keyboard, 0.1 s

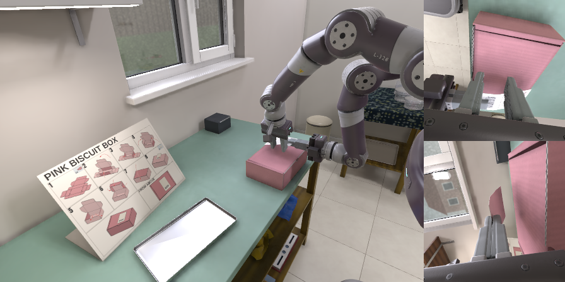R 288 466 811, -76 4 65, 3 100 -3, 0. L 216 440 745, 21 94 28, -76 -2 65, 33. Base. Camera 600, -4 47 88, 100 8 0

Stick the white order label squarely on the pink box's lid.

R> d1 f7 s1 L> a4 f5 w20 i1 l1 x5
